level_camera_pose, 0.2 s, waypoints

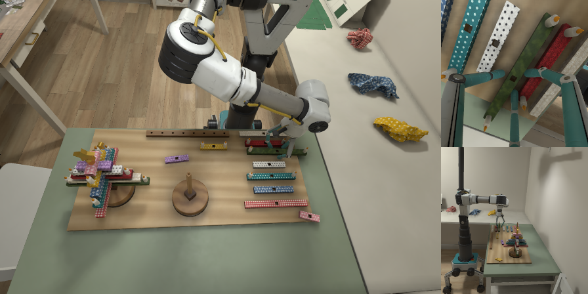R 289 713 426, 0 100 0, -4 0 100, 42, tips 0 -28 200, 24 14 200, -23 14 199. Base. Camera 740, 8 85 51, 100 -9 0
R572678356500600500496500600042t500500500i500500500m500500500 B500500500

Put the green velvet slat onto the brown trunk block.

R572678356500600500496500600033t500505500i495497500m504498501
